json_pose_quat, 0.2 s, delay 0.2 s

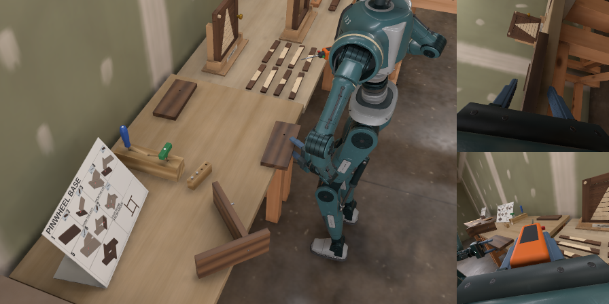R 212 -235 977, 72 69 -1, 69 -72 0, 42. L 231 244 810, 87 -49 -1, -1 -1 -100, 61. Base. Camera -123 1676 2240, 29 -64 -71, -92 -39 -2
{"right": {"position": [0.212, -0.235, 0.977], "rotation": [0.262, -0.659, -0.264, -0.654], "gripper": 0.042}, "left": {"position": [0.231, 0.244, 0.810], "rotation": [0.350, -0.362, 0.610, -0.612], "gripper": 0.061}, "base": [0.000, 0.000, 0.000]}

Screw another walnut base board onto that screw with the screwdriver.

{"right": {"rotation": [0.261, -0.658, -0.264, -0.655], "gripper": 0.032}, "left": {"position": [0.242, 0.247, 0.810], "rotation": [0.350, -0.362, 0.611, -0.611], "gripper": 0.044}}
